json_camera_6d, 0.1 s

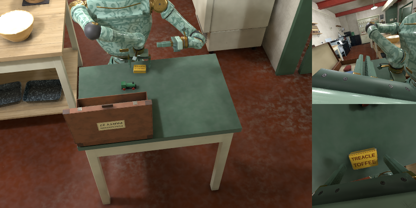R -102 -241 2158, 1 65 76, -100 1 1, 110. L 17 -321 1859, -99 11 -6, -10 -42 90, 8. Base. Camera 1542, -2 -64 -77
{"right": {"position": [-0.102, -0.241, 2.158], "rotation": [0.000, 0.764, -0.646, -1.000, 0.008, 0.010], "gripper": 0.110}, "left": {"position": [0.017, -0.321, 1.859], "rotation": [-0.071, -0.899, -0.432, -0.102, -0.425, 0.900], "gripper": 0.008}, "base": [0.000, 0.000, 0.000]}

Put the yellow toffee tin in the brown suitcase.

{"right": {"position": [-0.102, -0.234, 2.167], "rotation": [0.000, 0.763, -0.646, -1.000, 0.008, 0.009], "gripper": 0.110}, "left": {"position": [0.017, -0.320, 1.859], "rotation": [-0.071, -0.899, -0.432, -0.102, -0.425, 0.900], "gripper": 0.009}, "base": [0.000, 0.000, 0.000]}
